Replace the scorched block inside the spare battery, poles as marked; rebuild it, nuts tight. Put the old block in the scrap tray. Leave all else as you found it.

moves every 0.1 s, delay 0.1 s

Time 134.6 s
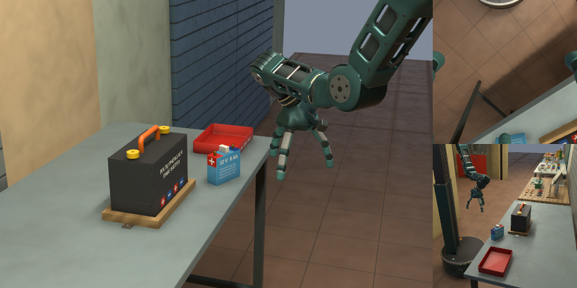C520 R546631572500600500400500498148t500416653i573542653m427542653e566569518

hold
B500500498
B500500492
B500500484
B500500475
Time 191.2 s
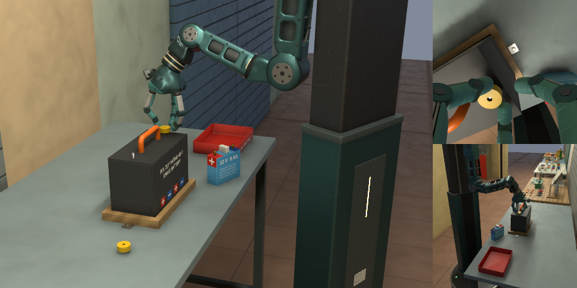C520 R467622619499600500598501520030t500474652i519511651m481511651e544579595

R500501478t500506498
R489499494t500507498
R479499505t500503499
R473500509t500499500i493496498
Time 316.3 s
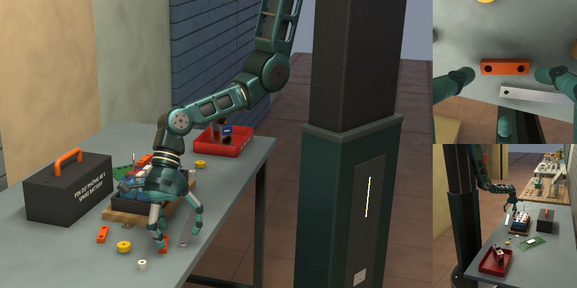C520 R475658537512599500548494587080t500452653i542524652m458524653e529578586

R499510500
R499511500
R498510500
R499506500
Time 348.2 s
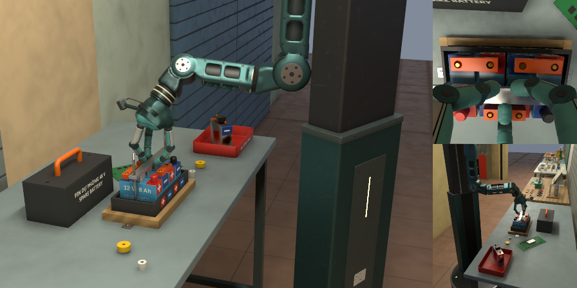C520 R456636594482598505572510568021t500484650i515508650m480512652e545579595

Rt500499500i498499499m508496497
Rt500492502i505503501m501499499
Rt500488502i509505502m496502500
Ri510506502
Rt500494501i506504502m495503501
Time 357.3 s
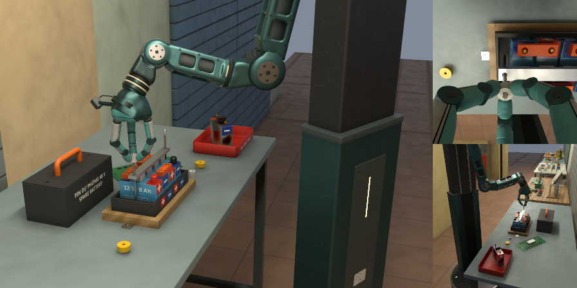C520 R450625571500600500575500567013t500485652i513508651m488507652e528578593

R500512500
R500517500
R500518500
R500514500t500506497i493495496
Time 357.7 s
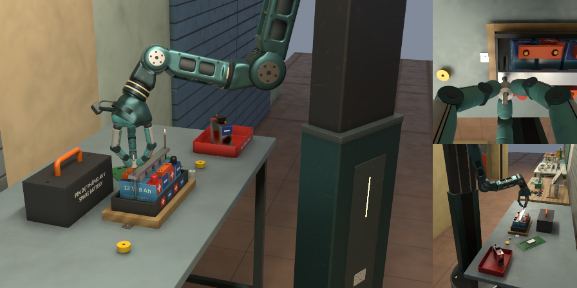C520 R450630571500600500575500567013t500486652i514508652m488507652e529578593

R500509500
R500505500
hold
R500500500
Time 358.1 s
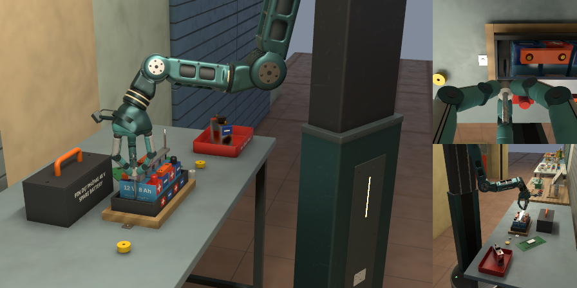C520 R450634571500600500575500566013t500486652i513508652m488507652e529578593

hold
Rt500505498i495497498m505497498
R500499500t500502499i498499499m502499499
Rt500499500i501500500m499500500
R500499500t500499500i501501500
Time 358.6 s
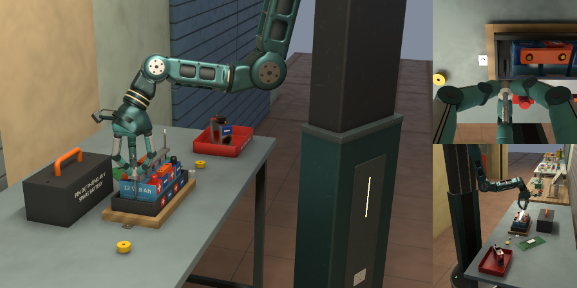C520 R450634571500600500575500567014t500485652i514508652m487507652e529578593

Rt500498500i501501500m498501500
Rt500498500i502501500m498501500
R500498500t500494500i505503500m495503500
R500492500t500489500i509505500m491505500
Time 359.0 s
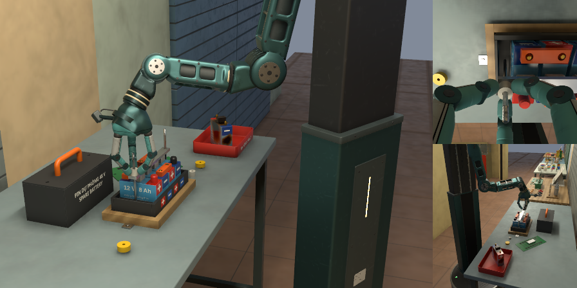C520 R450633571500600500575500567020t500482652i517510652m485509652e529578593

R500483500m491505500
R500470500
R500461500
R502463503
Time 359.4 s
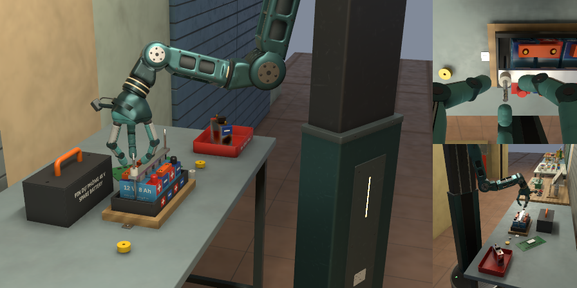C520 R450622571499600500575500567039t500472652i524514652m476514652e528578593

R505473507
R513487517500499500500
R521499528500498500500
R527508537500497499500
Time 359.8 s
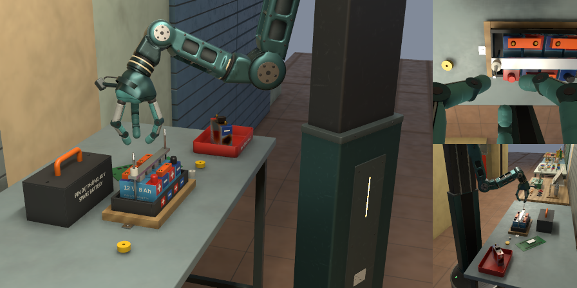C520 R455615578499600500574501567039t500472652i524514653m476514652e531579595

R530512541500497499500
R531514543500497500500
R531515543500497500500
R531516542501497499500
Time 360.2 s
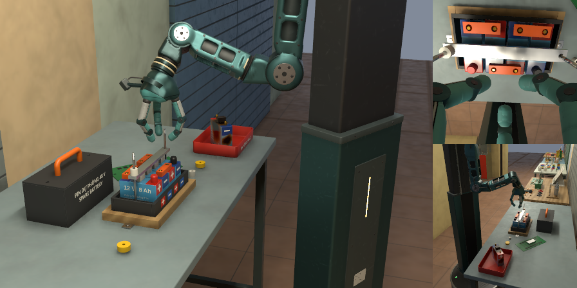C520 R468621596499600499571501571039t500472652i524514653m476514652e544579595

R530516542501497499500
R527520543501497499500
R523524544500497500500
R517530543500497500500
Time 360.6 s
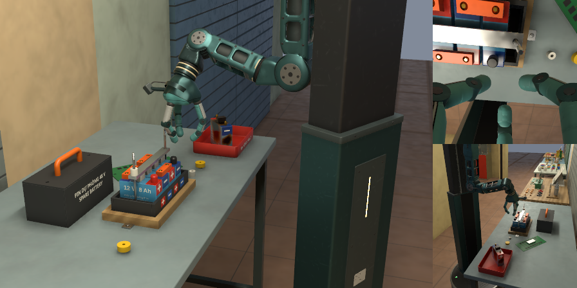C520 R480629614499600499568501574039t500472652i524514653m476514652e548579593

R510534541501497499500
R504538539501497499500
R500539536501497500500
R499539530501498500500
